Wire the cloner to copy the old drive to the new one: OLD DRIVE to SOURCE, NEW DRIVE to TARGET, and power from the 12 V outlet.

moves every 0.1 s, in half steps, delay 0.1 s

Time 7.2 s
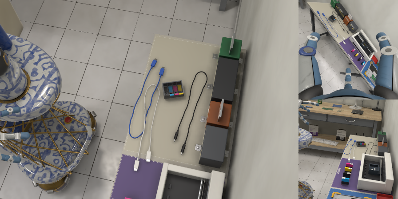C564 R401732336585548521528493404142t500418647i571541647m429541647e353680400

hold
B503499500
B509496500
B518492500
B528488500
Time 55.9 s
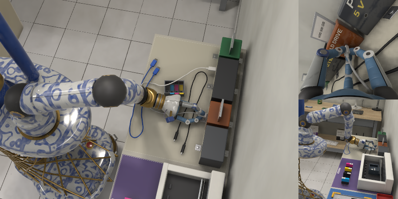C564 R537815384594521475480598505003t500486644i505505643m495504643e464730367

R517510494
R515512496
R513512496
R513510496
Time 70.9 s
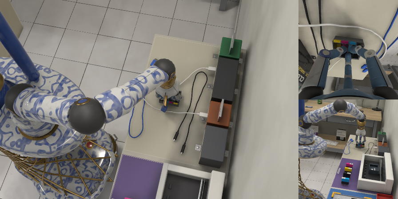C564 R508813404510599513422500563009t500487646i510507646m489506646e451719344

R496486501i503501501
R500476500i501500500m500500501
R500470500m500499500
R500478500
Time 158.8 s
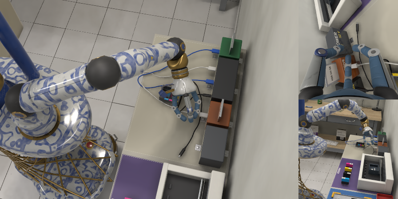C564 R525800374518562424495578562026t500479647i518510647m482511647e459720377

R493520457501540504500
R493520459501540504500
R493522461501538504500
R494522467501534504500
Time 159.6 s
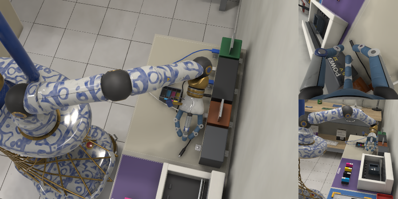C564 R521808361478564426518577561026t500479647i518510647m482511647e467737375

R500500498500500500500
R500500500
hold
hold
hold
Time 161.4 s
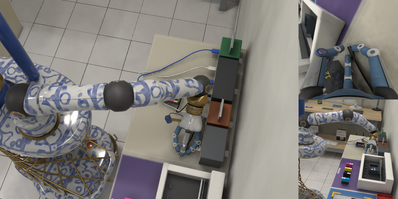C564 R519820350476564427520577561020t500482647i516508647m484508647e468742369

R498504500t500506500i495499500m504499500
R498504500t500502499i497501499m503501499
R500504500t500504497i493498496m507498496
R500504500t500507495i488496493m512496493
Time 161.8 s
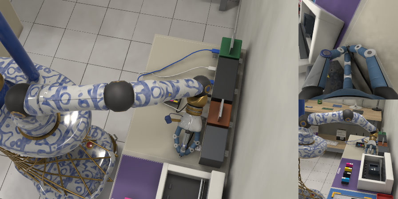C564 R519820350476564427520577561010t500488647i513505647m487504647e468743369

R500504500t500509495i486495492m514495492
hold
Rt500504497
Rt500504498m513496493
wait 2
R500500500i486497493m513497494
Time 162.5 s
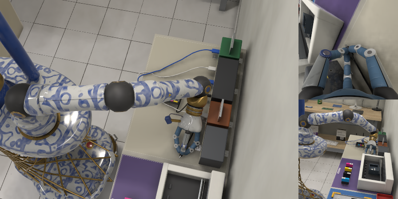C564 R519821350476564427520577561005t500492643i511503645m489502644e468743369

R500498500
hold
R498496500500498500500m514497493
R498488500500492500500
R496482500500486500500
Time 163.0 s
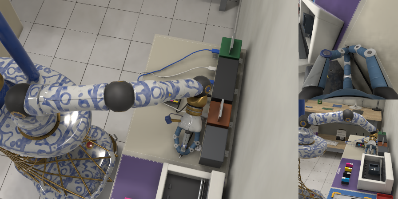C564 R519821350476564427520577561004t500493643i511503645m489503645e468743369

R494476501500476500500
R492474501502466500500t500503498e477442477
R492472499502462500500e473438477
R492474497502460500500e470440478
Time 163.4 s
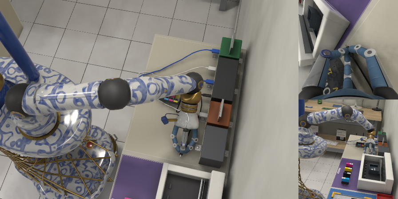C564 R519817351489564424510577563004t500493643i511503645m489503645e465733367

R490474501500462502500e468442482
R488474499500462502500e466444482
R490474499502462500500e462444481
R490474499502460500500e460446481
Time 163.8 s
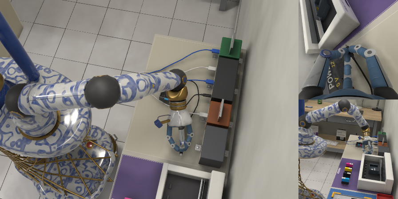C564 R517811350510564424491577563004t500493643i511503645m489503645e459721362

R490474497500462500500
R490474497500462500500i485497493
R490474497502462500500
R490474497502460502500t500502499
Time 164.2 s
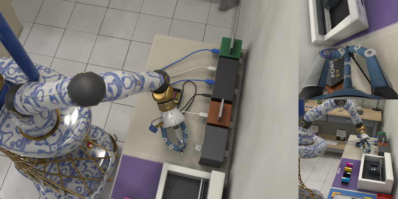C564 R516806350531564430474577558004t500493643i511503645m489503645e450710359

R490474497502460502500i485497492
R493474495502462500500
R497474496500462500500m514497492
R499474496500460500500e446464481
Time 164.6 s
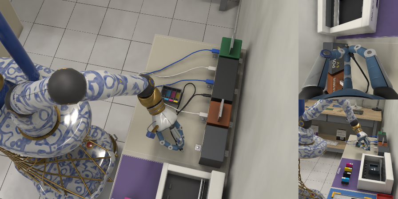C564 R515800350549565442458576549004t500493643i511503645m489503645e439700356

R502476496502460500500
R507478495502460500500i485498492
R514484498502460500500
R518490498502462500500
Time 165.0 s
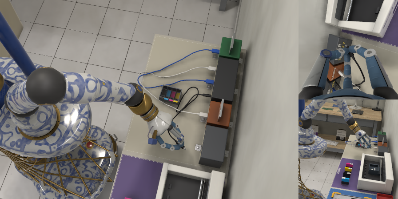C564 R516795350564565458446576535004t500493643i511503645m489503644e428694353

R518496498500462500500
R516498498500464498500
R510500499502472498500m515497493
R506500499502482500500
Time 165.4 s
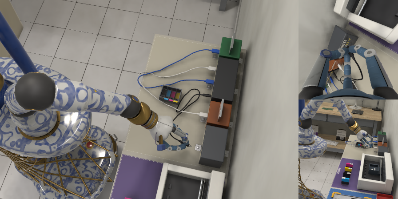C564 R520794350573564477438576519004t500493643i511503645m489503644e424693348

R502500500500492500500
Rm515497492
hold
Ri484498492
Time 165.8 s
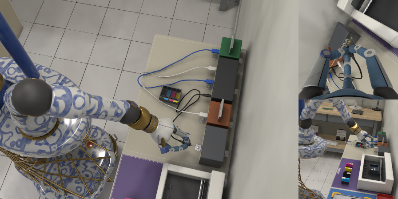C564 R521794350574564483437576514004t500493643i511503645m489503645e422693345

hold
hold
R502498502t500501500 B500498500
R503498506 B500497500
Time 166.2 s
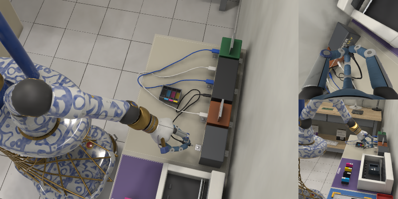C564 R521794350574564483437576514004t500493643i511503645m489503645e422694345

R503500508 B501496500
R503500510 B501495500
R504500513 B501493500
R503498512 B501492500
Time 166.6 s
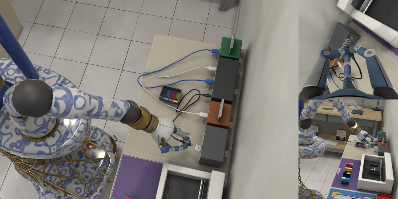C564 R521794350574564483437576515004t500493644i511503645m489503645e423694344

R504500517 B501492500
R506500519 B501491500
R506500521 B501489500
R506498521 B502488500
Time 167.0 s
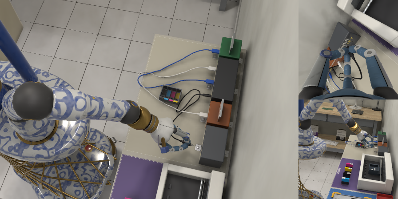C564 R521794350574564483437576514004t500493644i511503645m489503645e423694343

R507500523i484498491 B502487500
R509500527 B502487500
R507498527 B502486500
R507498529 B502485500
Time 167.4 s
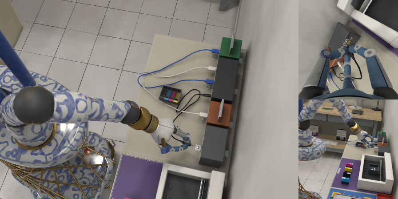C564 R521794350574565483437576515004t500493644i511503645m489503645e424694340

R508500531500498500500m516497492 B502485500
R508500531 B502484500
R510498531 B503484500
R510498531 B503483500
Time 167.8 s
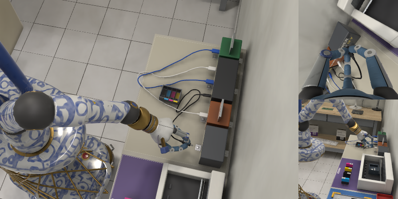C564 R521794350575565483437576514004t500493643i511503645m489503645e425695336

R510500533 B502483500
R508500535 B502482500
R508500533 B502482500
R510500533 B503482500
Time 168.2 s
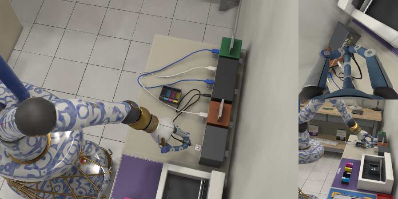C564 R521794350575565483437576514004t500493643i511503645m489503645e426695333

R510500533m516497491 B503482500
R510498535 B503483500
R510500533 B502483500
R508500533 B502483500
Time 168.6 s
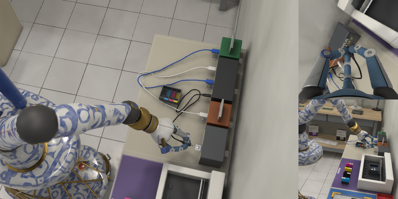C564 R521794350575565483437576514004t500493643i511503645m490503645e427697328

R510500533e517512508 B502483501
R508498531 B503483501
R508500531 B503484500
R508500531i483498491 B502485500
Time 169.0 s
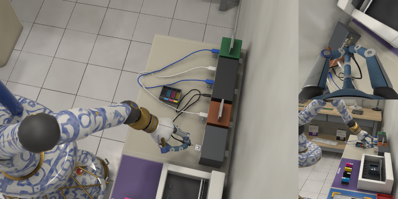C564 R521794350574565483437576514004t500493643i511503645m490503644e428699324

R509500529 B502485500
R507498527498500498500 B502486500
R507498525 B502486500
R507500523 B501488500
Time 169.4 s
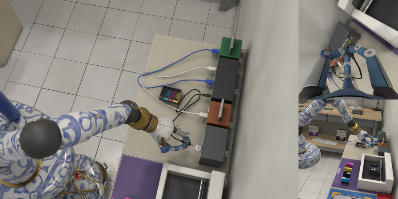C564 R521794350575564483437577514004t500493643i511503645m490503644e429700321

R505500523 B501488500
R506500519t500501500 B502489500
R506500519 B502490500
R504500517t501500500 B501492500
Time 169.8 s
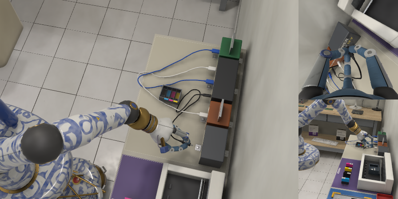C564 R521794350575564483438577514004t500493644i511503645m490503644e430702318

R504498515 B501493500
R503498512 B501494500
R503500510 B501494500
R501500508 B500496500
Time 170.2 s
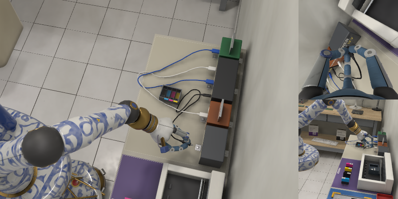C564 R521794350575564483438577514004t500493644i511503645m490503644e430702317

R501498504 B500497500
R502500502
hold
hold
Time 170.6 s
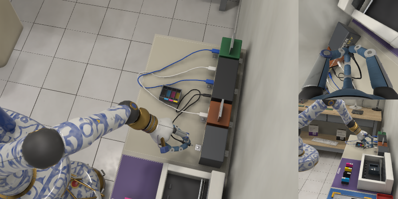C564 R521794350575564483437577514004t500493644i511503645m490503644e430703316

R510498497
R525498495
R545498491
R558498489
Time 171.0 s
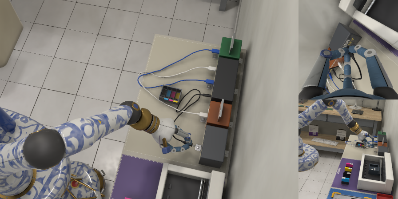C564 R523794350575564483438577514004t500493644i511503645m490503644e431704316

R558504489
R549512492
R525516495
R504516499
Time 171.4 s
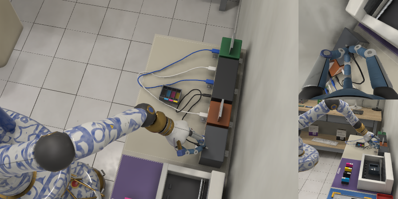C564 R534795348575564483437576514004t500493644i511503645m490503644e436709316

R494512501
R496510501
R498506500
R500506500500500502500i488497494m512497494
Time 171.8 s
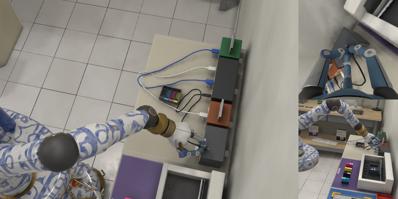C564 R535798348575564483438577514004t500492644i511503645m490503644e437711316

R498506500501500506500i495500498m504500498
R498506500503500512500t500500499i500501500m500501500
R498508500502500514500t500499500i501502500m499502500
R496508500504500517500t500499500i501503500m499503500
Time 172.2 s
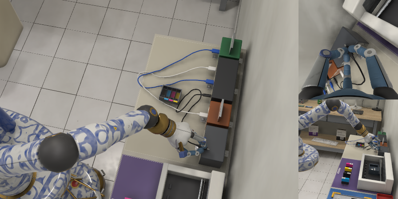C564 R534798348573567483435575515006t500491644i512502645m488502644e437711316

R494508501504500517500t500499500i502503500m498503500
R494508501504500515500t500499499i502504500m498504500
R494508499503500512500i502503500m499503500
R496508500503500512500t500503498i500501500
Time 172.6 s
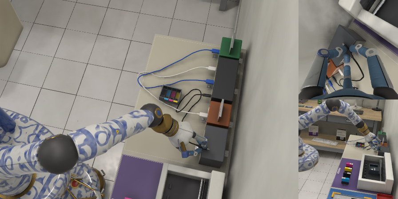C564 R533798348566574485428567516014t500485645i514505645m486504645e437711315

Rt500505498m500502500
Rt500498501i501503502m499505502
Rt500502499i497501499m503501499
Rt500503499i496500499m505499499
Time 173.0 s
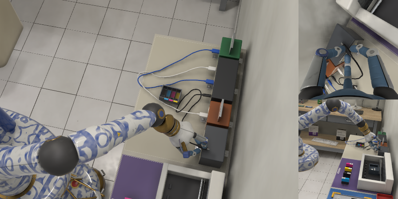C564 R533799348562577486425564517017t500483645i515506645m485507645e438711314

Ri495498498m505497498
R500506500i497499499
hold
hold
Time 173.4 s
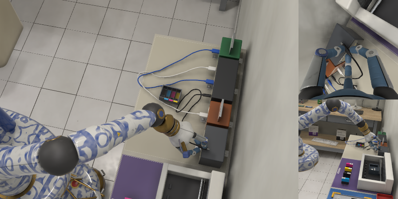C564 R532799348562577486425564517015t500482646i511506644m488507645e438711314

R502506500500510498500
R502508502499518496500
R502508502499514496500
R500506502
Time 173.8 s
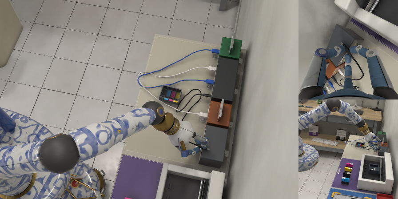C564 R533799348563576482427565521014t500482646i512506644m488507645e438712317

R498502500m501499499
R496496500498500498500i499500499
R490484501497498492500
R479474504497496488500t500504499i498499499m503498499e478474497
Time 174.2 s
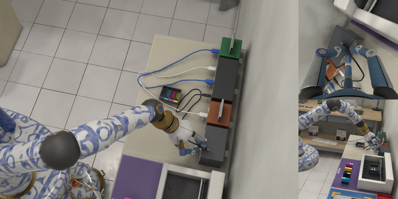C564 R532799348564574480429567522014t500483645i511507644m487507645e438711318

R463480508497494488500t500503499i497498499m504498498
R453494508497494488500t500504499i496497499m505497498
R451516508496496487500t500504498i494497497m507497497
R457534505496496487500t500505498i493496497m508496497
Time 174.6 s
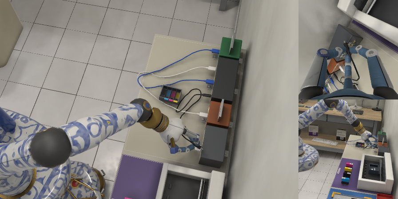C564 R526795350571568481435574518011t500486645i511506644m488506644e433705318

R469548504496496487500t500506498i491496496m509496496
R482552502497496488500i490495495m509496495
R494552499497496488500t500506497i489495494m510495494
R504548497497496490500t500507496i488495493m511495493
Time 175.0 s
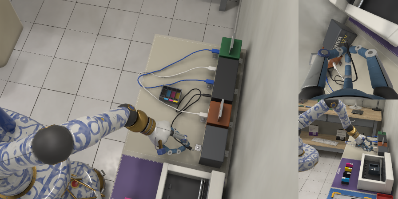C564 R519804351578560481442580514008t500488645i511505644m489505644e435708320

R513538494t500508496i487494492m512494493
R517524494t500508496i486494492m513494493
R515512496
R510504497t500508496i486493492m514494492
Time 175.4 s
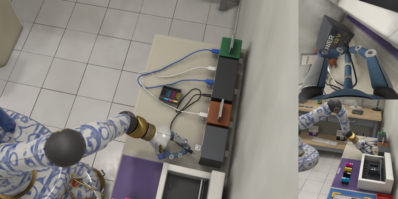C564 R522812350581556481445583512007t500488644i510505644m490505644e440714320

Rt500509495i485493491m515494491
hold
Ri485493490m516494491
Ri484493490
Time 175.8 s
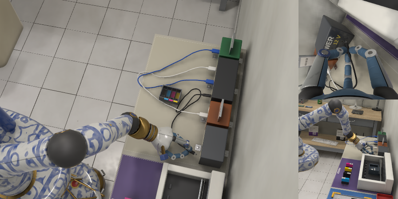C564 R523812349580556481445583512007t500488644i510505644m490505644e441715320

Rt500509495m516494490
Rt500511494i485492490m516492490
hold
Ri485492491
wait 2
